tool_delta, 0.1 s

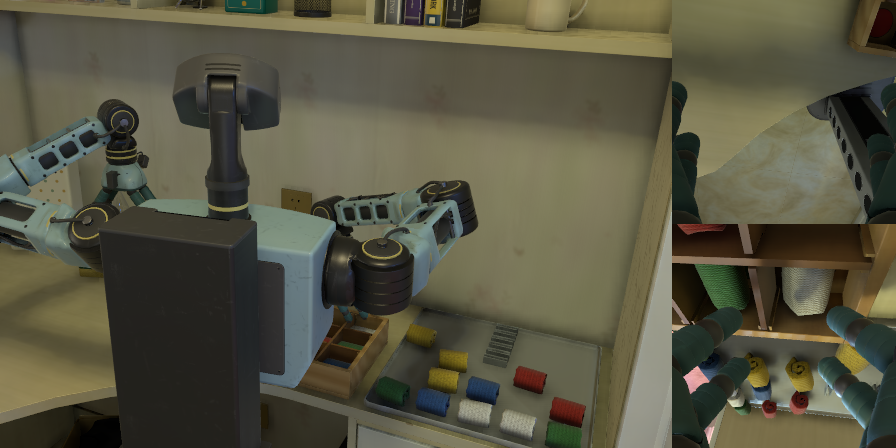R 75 704 1279, 33 90 -28, 42 13 90, 50, tips 19 -32 131, 19 34 131, -19 31 131, -19 -31 131. L -416 519 1284, 0 100 0, 97 0 -26, 112, tips 19 66 131, 19 -66 131, -19 -66 131, -19 66 131. Base. Camera 808, 1 37 93, 100 -3 0

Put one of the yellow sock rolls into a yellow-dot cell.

R454555517512500498498t500501500i500498500m500500500r500500500 L500500500500500500500 B500500500
